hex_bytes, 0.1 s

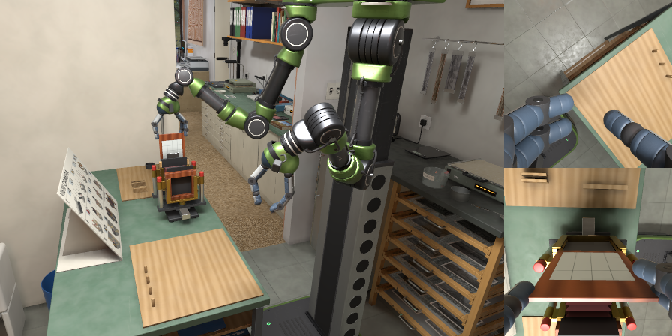R -316 431 1387, 2 100 0, 87 -1 49, 90, tips 0 -54 145, 12 45 147, -12 60 146. L 53 407 776, -23 97 -11, -93 -19 31, 25, tips 0 22 145, 12 -21 147, -12 -21 147. Base. Camera 1605, 2 38 93, 100 -4 0

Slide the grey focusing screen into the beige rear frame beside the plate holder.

8027FE81E800800800674800800800800800800800800800800800800800800800CC4800800800800800800800800800800800800
